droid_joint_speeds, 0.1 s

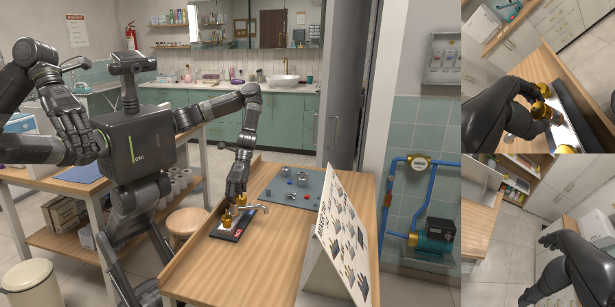R joints 140 65 -84 100 -82 105 -144, 367 -342 465, 0 0 -100, 100 0 0, 96, tips 15 -12 123, 21 106 124, 4 106 125, -13 107 122, -28 104 102. L joints 119 54 -130 119 110 -30 -19, 398 144 111, 2 -4 -100, -38 93 -4, 27, tips 16 -25 124, 24 -67 125, 6 -68 125, -11 -43 56, -22 -42 51. Torso joints 328. Base. Camera 1116 -593 703, -65 66 -37, 72 69 -4

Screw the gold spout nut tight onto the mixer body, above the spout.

[0.00, 0.01, 0.00, 0.01, 0.00, 0.00, 0.00, 0.00, 0.000, 0.000, 0.000, 0.000, 0.000, 0.000, 0.000, 0.000, 0.000, 0.000, 0.000, 0.000, 0.000, 0.000, 0.000, -0.86, -0.15, 1.01, -0.71, 0.90, -1.21, -2.01, 0.87, 0.000, 0.000, 0.000, 0.000, 0.000, 0.000, 0.000, 0.000, 0.000, 0.000, 0.000, 0.000, 0.000, 0.000, 0.000, 0.002, 0.000, 0.000, 0.00]
